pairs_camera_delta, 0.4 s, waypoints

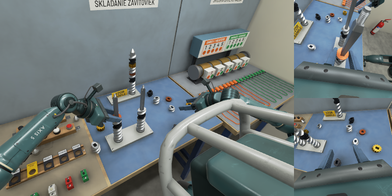R 187 31 767, -64 15 75, 63 -47 62, 62. L -126 73 639, 61 27 75, 52 58 -63, 35. Base. Camera 651, 7 -76 -64

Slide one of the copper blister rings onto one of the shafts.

R: position x=+0 y=+0 z=+1 | L: position x=+2 y=+4 z=+4 rotation rx=-1.0 ry=+0.3 rz=+0.3 grip=+27 | base forward=+0 left=+0 turn_left=+0.0
